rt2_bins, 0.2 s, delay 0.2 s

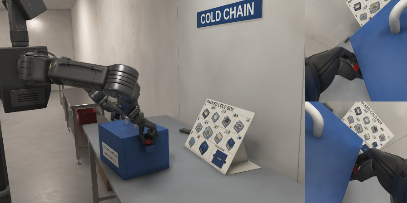R 498 -174 165, 1 4 -100, 100 -6 0, 17, tips 12 23 105, 20 51 105, 5 52 104, -9 36 47, -18 35 43. L 496 159 164, 2 -2 -100, -100 -8 -2, 16, tips 12 -23 104, 20 -50 105, 5 -53 105, -9 -36 47, -18 -35 43. Base. Camera -55 -1245 563, 47 86 -18, 87 -48 -4

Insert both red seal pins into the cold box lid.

0 128 128 128 128 128 128 249 127 128 127 128 128 128 128 129 128 128 128 128 128 128 128 128 128 128 128 128 128 252 128 128 128 128 128 128 128 128 128 128 128 128 128 128 128 128 128 128
